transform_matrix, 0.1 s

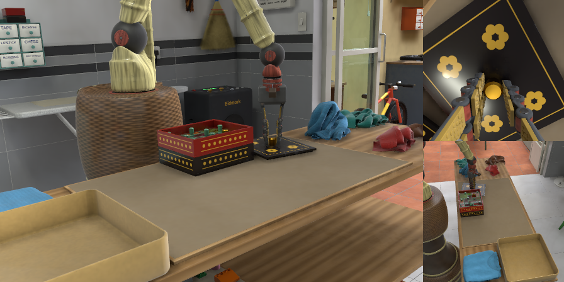R 536 104 49, -1 0 -100, 92 40 -1, 25. Base. Camera 1042 -1245 398, -47 85 -24, 88 47 -4
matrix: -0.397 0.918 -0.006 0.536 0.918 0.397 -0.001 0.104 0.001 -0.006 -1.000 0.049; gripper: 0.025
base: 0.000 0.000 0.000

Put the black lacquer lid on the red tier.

matrix: -0.398 0.918 -0.004 0.536 0.918 0.398 -0.001 0.104 0.001 -0.004 -1.000 0.063; gripper: 0.001
